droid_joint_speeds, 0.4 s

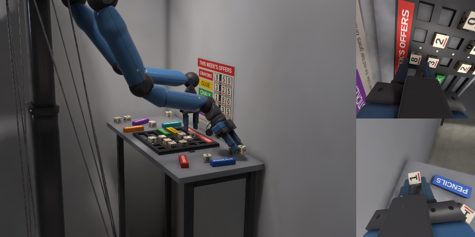R joints -2 18 59 -46 -63 82, 600 -341 53, 32 -63 -71, -89 -46 0, 29. L joints -25 29 55 0 -84 -64, 551 -7 60, 0 0 -100, -100 -1 0, 39. Torso joints 841. Base. Camera -440 -1949 663, 42 87 -25, 90 -43 1

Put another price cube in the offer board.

[-0.06, -0.12, 0.71, 0.73, -0.55, -0.32, 0.74, 0.27, -0.39, 0.78, 0.00, -0.40, 0.55, 0.58, 0.000, 0.000, 0.000, 0.000]
